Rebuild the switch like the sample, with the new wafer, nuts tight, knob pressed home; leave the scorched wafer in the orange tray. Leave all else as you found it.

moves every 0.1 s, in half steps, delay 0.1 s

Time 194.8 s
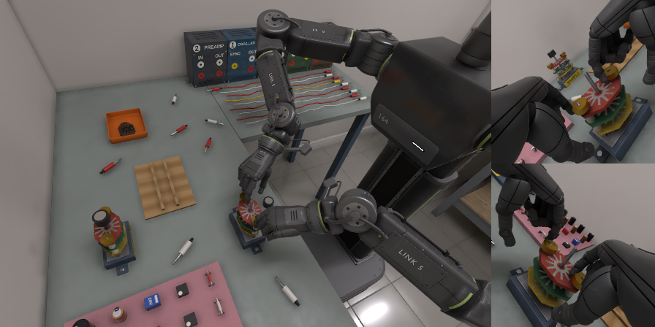C547 R518626343495596471435475429030t512509605i514568606m505537562r491533555l482532550e528565444 L526626322474596515597525504030t513490604i511431605m505464562r491467556l482468550e619599270

R493498548i498501500e510496538 L510496559i502501501
R516498544i498497500e509498532 L492494546i503508501
R534496524i499494500e504500516 L470496508i502510501
R540498502i500492500 L461498471
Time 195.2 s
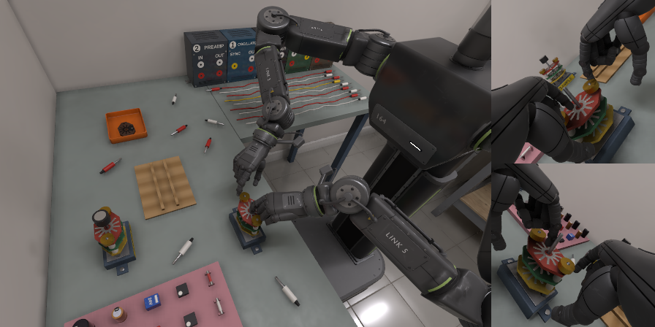C547 R516626350495596471434475429033t512509605i511574605m505537562r491533555l482532550e529565450 L525626331475596515597525503032t513490604i512428605m505464562r491467556l482468550e615602273

R537500479i501495500 L472502447
R529500465i502497500 L492500440
R510500460 L515498450
R491500464i501502500 L531498469
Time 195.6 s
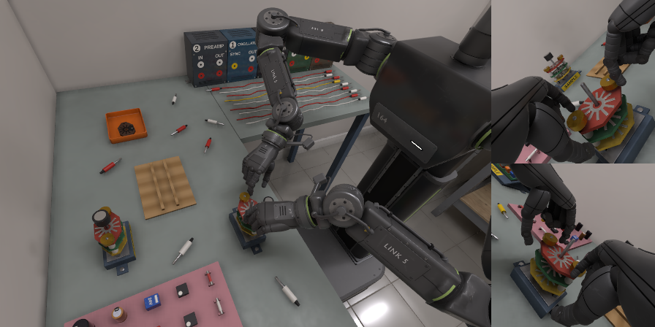C547 R522626347495596471434475429029t512509605i512565605m505537562r491533555l482532550e529565448 L521626323475596515597525503031t513490604i513431605m505464562r491467556l482468550e615599272

R473500481i500504501 L535498501
R464498502i500507501 L531500531
R465500531i499508501 L524500551e490510510
R469500552i498507500 L518500561500500500500e479512516
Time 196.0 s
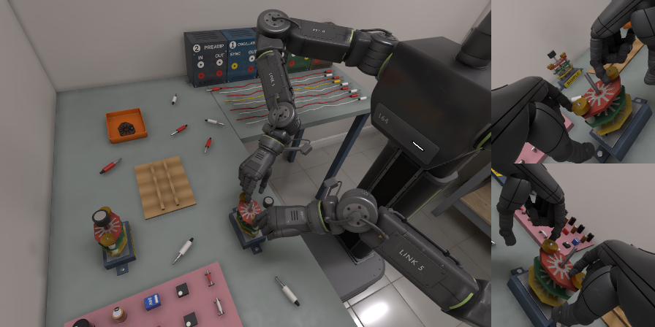C547 R518626343495596471435475428030t512510605i515567606m505537562r491533555l482532550e528565444 L527626322474595515597526503032t513490604i510428605m505464562r491467556l482468550e619599270

R466498546i497502499 L501498564
R470496524i498496499 L485496554i504515501
R482494480i499496500e492494470 L470496512i503517501
R499498445i500497500e486496443 L460500470i501504500
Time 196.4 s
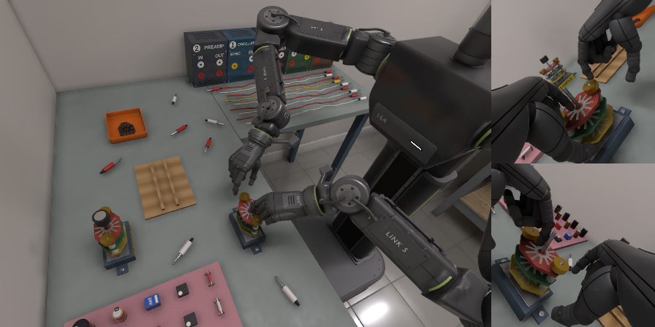C547 R512626349495595471434475429032t512509605i513572605m505537562r491533555l482532550e529564450 L526626331474595515597526503030t513490604i512432605m505464562r491467556l482468550e615601273

R520500438e487502441 L469502444
R538500453e491506459 L488498438i500496500
R547498482e495506480 L517496453
R545498507 L534496474i499498500
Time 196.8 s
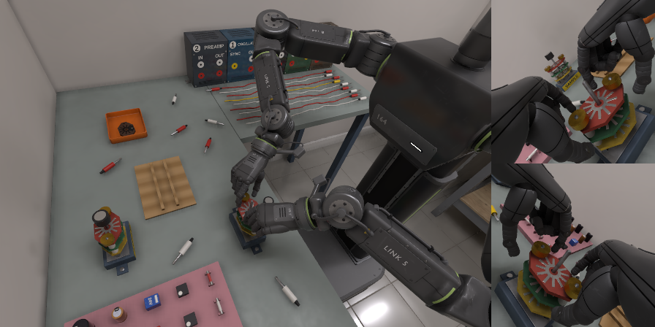C547 R515626340495596471434475429031t512509605i513569605m505537562r491533555l482532550e527564442 L521626322474595515597525503030t513490604i513432605m505464562r491467556l482468550e615600272

R523498528 L537498504
R499500542 L530500529
R478500551 L523500549
R469500552 L517500559
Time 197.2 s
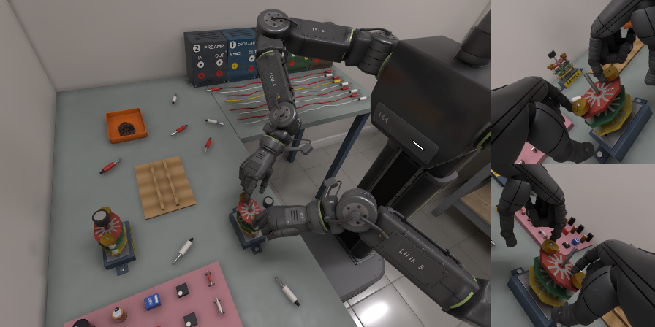C547 R519626344495596471435475429032t512509605i515571606m505537562r491533555l482532550e528565444 L527626322474595515597526504032t513490604i510427605m505464562r491467556l482468550e620599270

R458498540i496495500 L501498564i503507501
R459496521i496489500 L483496555i504515502
R478496485i498489500e492496470 L470494517i504518501
R497498449i500498500e486498443 L461498471i501505500
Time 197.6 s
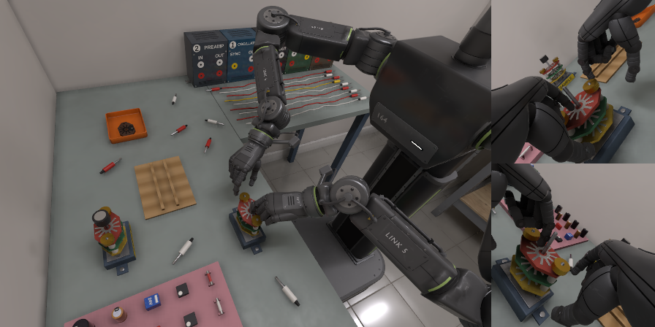C547 R512626349495596471434475429031t512509605i512569605m505537562r491533555l482532550e529564450 L525626331474596515597526503030t513490604i512432605m505464562r491467556l482467550e615602273

R520502438i500501500e487500441 L469502444i501498500
R539500451i501502500 L488502438i500496500
R548498480 L516498452i499497500e534482474
R545496507 L534496474
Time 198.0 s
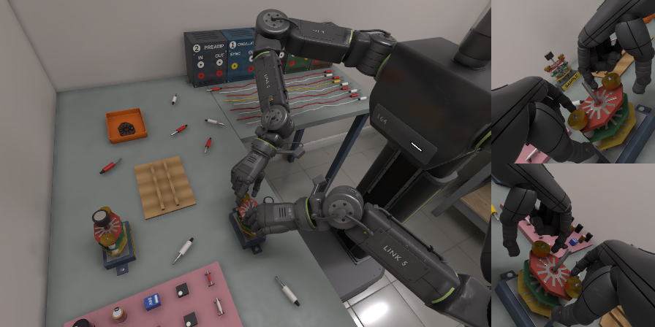C547 R515626340495596471434475429030t512510605i512568605m505537562r491533555l482532550e527564441 L521627322474595515597525503030t513490604i513432605m505464562r491467556l482468550e615600272

R524498530 L537496504
R498500545 L531498531
R478500551 L523500549
R467500551 L518500561
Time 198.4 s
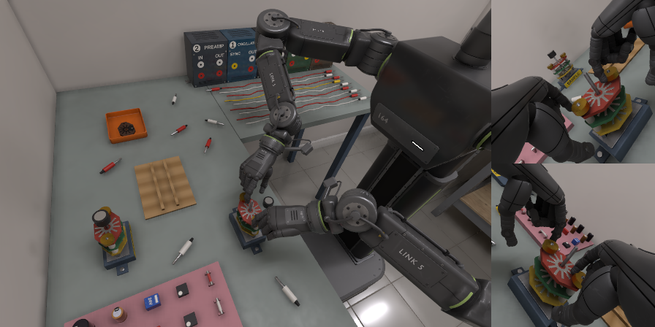C547 R519626344495596471435475429032t512509605i515571605m505537562r491533555l482532550e528565444 L527626322474595515597526504033t513490604i510426605m505464562r491467556l482468550e619599269

R456498541i497497500 L502498561i503509501
R454498524i495491500 L482496554i504516502
R476496486i497488500e492494470 L467498519i505521502
R497498449i498496500e485498442 L460498474i501507500
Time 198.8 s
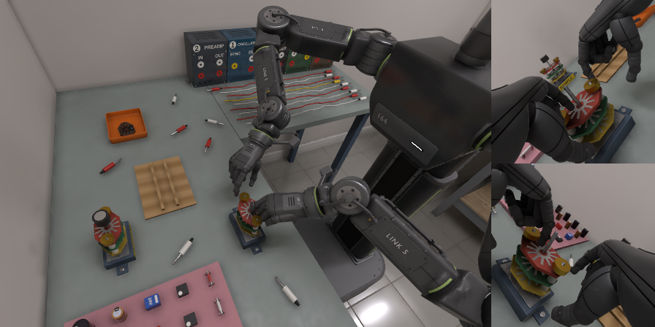C547 R512626349495595471434475429031t512509605i513568605m505537562r491533555l482532550e529564449 L525626331474596514597526503028t513490604i512436605m505464562r491467556l482468550e614602274

R522500437i499500500e486502443 L471502445i501498500
R539500451i500502500e491506455 L490500437i500495500
R548498480 L516498452i499496500
R544498505 L531496473
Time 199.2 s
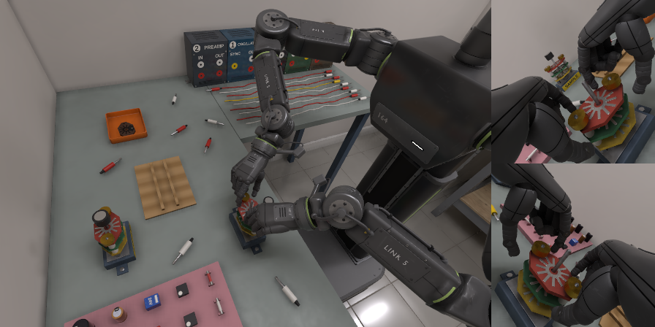C547 R515626340495596471434475429030t512510605i512568605m505537562r491533555l482532550e527564442 L521627322474595515597525503029t513490604i513433605m505464562r491467556l482467550e615599272

R515498523 L527498508
R485498531 L513500532
R477500524 L503500533
R483500514 L499500523
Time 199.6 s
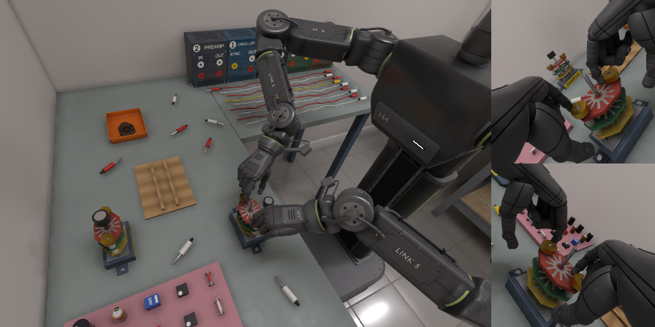C547 R518626343495596471434475429031t512509605i514570605m505537562r491533555l482532550e528565443 L525626323474595515597526503031t513490604i511429605m505464562r491467556l482467550e618599270

Li502502500
Ri499497500 Li503504500
hold
Ri499495500 Li502505500
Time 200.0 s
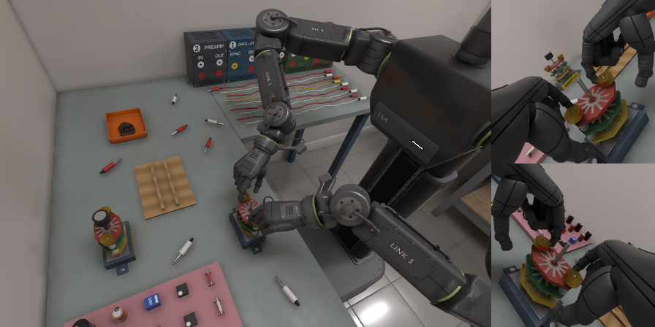C547 R516626344495596471434475429032t512509605i513572605m505537562r491533555l482532550e528565445 L524626325474595515597526503032t513490604i512428605m505464562r491467556l482467550e617600271

R502498515 L511498512i501506500
R498498538i499494500 L527498528i501507500
R488498544i499493500 L525498541
R476498530i499489500 L505496545i502512500
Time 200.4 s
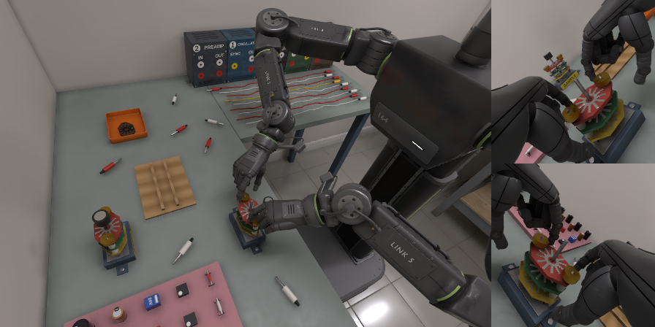C547 R515626347495596471434475429033t512509605i512574605m505537562r491533555l482532550e528565447 L526627326474595515597526504035t513490604i512422605m505464562r491467556l482468550e617600272

R477496497i501491500e496492484 L481496522i501514500e468500513
R486498459i501500500e489494451 L460498486i499502500
R506500441i501503500e486496443 L462502453i499496500
R530500444i500504500 L479500438
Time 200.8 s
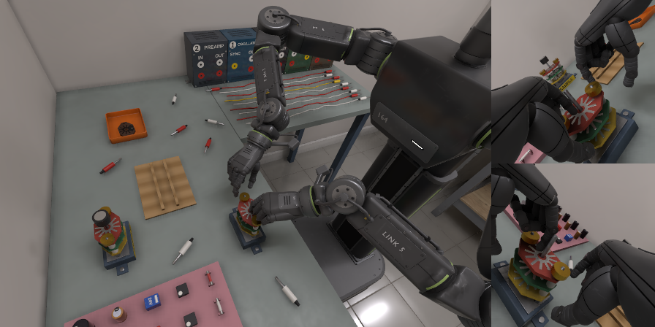C547 R512626346495596471434475429029t512509605i512566605m505537562r491533555l482532550e528564447 L523626329474595515597526503028t513490604i513436605m505464562r491467556l482468550e613601274

R546498467i500503500 L506498446
R552498494 L529496461
R535498517 L535496489
R509498536 L533498518
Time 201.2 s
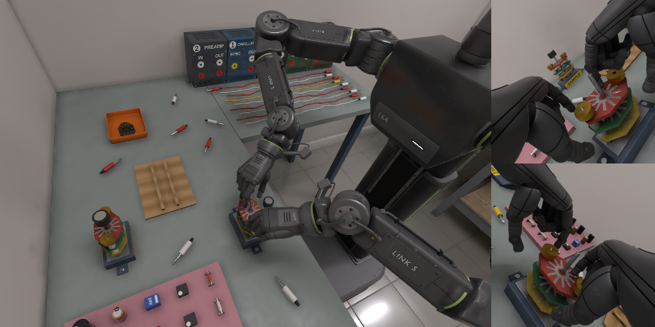C547 R519626340495596471434475429031t512510605i512569605m505537562r491533555l482532550e527565441 L524626320474595515597526503030t513490604i513432605m505464562r491467556l482468550e618598270

R485500547 L525500541
R473500554 L522500556
R465498547i498497500e511490540 L512498562i502505501
R454498533i495492500e505488518 L493498561i504511502
